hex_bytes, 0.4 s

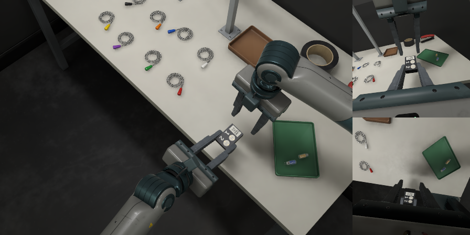R 174 882 443, -8 100 1, 68 7 -73, 58. L 117 904 391, 65 40 65, 68 7 -73, 39. Camera 1019, -1 89 46, 100 1 0

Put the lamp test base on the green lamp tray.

6947F186C8008008018BC8008018017FF800800FFF
